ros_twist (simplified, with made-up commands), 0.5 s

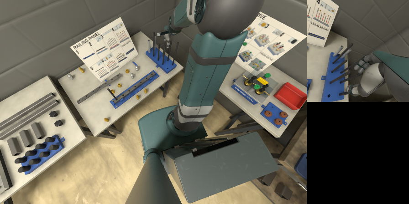R 566 -102 277, -2 -4 -100, 98 -17 -1, 46, tips 15 16 124, 24 77 125, 6 77 125. Base. Camera -7 157 814, 35 -10 -93, -28 -96 0

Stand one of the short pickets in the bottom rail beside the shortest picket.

twist: {linear: {x: 0.102, y: -0.088, z: -0.043}, angular: {x: 0.07, y: -0.02, z: -0.22}}
gripper: {position: 0.046}
thumb: {thumb_x: 0.000, thumb_y: 0.000, thumb_z: 0.000}
index: {index_x: 0.000, index_y: 0.000, index_z: 0.000}
middle: {middle_x: 0.000, middle_y: 0.000, middle_z: 0.000}
cmd_vel: {linear: {x: 0.000, y: 0.000}, angular: {z: 0.000}}
